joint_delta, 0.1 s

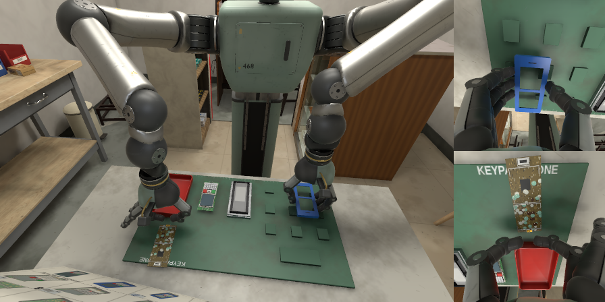R joints 109 38 -124 95 -67 14 -125, 557 -258 29, -1 1 -100, 1 -100 -1, 15, tips 0 -19 129, 23 101 131, 0 14 130, -23 98 133. L joints 118 19 -128 111 -56 14 -96, 483 108 45, 0 3 -100, -7 -100 -3, 49, tips 0 36 145, 23 -31 147, 0 -31 147, -23 -31 147. Torso joints 710. Base. Camera 917 -84 543, -79 -4 -62, -5 100 0

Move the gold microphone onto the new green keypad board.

R487499498498511487501498t500501500i500503499m500500500r500504496 L500500500500500500500485t500493499i500505499m500505499r500505499 B500500500
